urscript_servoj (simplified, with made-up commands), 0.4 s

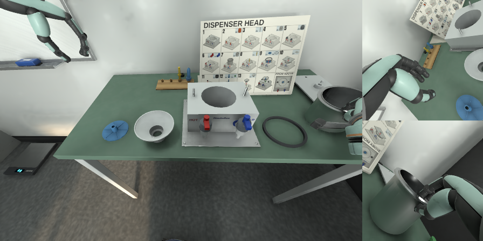R joints 61 92 -46 126 47 -104 130, 593 -413 95, 49 -36 -79, 64 -46 61, 0, tips 10 33 103, 22 41 104, 5 45 105. L joints 103 94 -41 100 137 -105 47, 529 311 286, 0 0 -100, -91 42 0, 26, tips 12 -20 104, 21 -58 106, 5 -59 106. Torso joints 102. Base. Camera 257 14 393, 65 14 -75, 15 -99 -5
right: servoj([1.0638, 1.6087, -0.7973, 2.2068, 0.8236, -1.8124, 2.2604])
right: rq_move(255)
right: set_thumb([0.010, 0.033, 0.103])
right: set_index([0.022, 0.041, 0.104])
right: set_middle([0.005, 0.045, 0.105])
left: servoj([1.7950, 1.6473, -0.7239, 1.7518, 2.3971, -1.8329, 0.8226])
left: rq_move(174)
left: set_thumb([0.012, -0.020, 0.104])
left: set_index([0.021, -0.058, 0.106])
left: set_middle([0.005, -0.059, 0.106])
set_torso([0.102])
set_base([0.000, 0.000, 0.0000])

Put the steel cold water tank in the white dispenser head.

right: servoj([1.0905, 1.6304, -0.7680, 2.2129, 0.8731, -1.8192, 2.2322])
right: set_thumb([0.018, 0.058, 0.090])
right: set_index([0.017, 0.032, 0.099])
right: set_middle([0.004, 0.031, 0.096])
left: servoj([1.7939, 1.6483, -0.7237, 1.7525, 2.3971, -1.8317, 0.8218])
left: rq_move(172)
